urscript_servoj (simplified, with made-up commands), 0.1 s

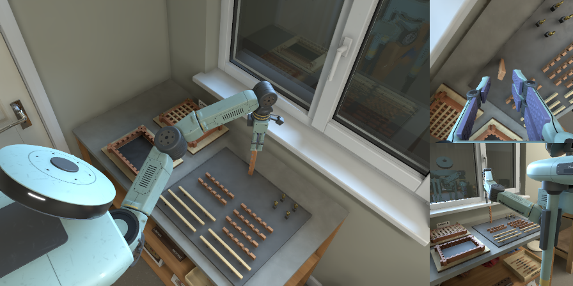R joints -37 109 80 54 80 109 19, 847 96 215, 0 0 -100, -63 -78 0, 38. Torso joints 619. Base. Camera 141 -542 1250, 41 52 -75, 81 -58 4
servoj([-0.6510, 1.9019, 1.4028, 0.9350, 1.3890, 1.8963, 0.3360])
rq_move(173)
set_torso([0.619])
set_base([0.000, 0.000, 0.0000])

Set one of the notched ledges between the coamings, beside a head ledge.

servoj([-0.6546, 1.8935, 1.3988, 0.9463, 1.3961, 1.8939, 0.4822])
